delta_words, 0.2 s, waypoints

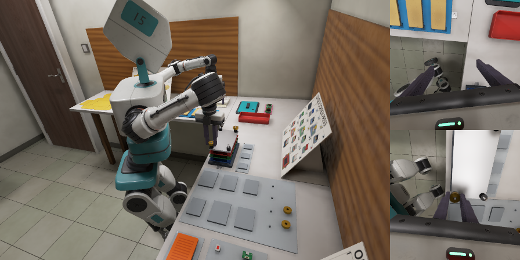R 27 589 881, 0 100 0, 90 0 -43, 29. L 63 536 1261, 0 100 0, 99 0 -13, 122. Base. Camera 1516, -5 50 86, 100 9 0

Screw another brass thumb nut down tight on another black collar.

R right 0 cw 23 close 14 L right 0 B500500500
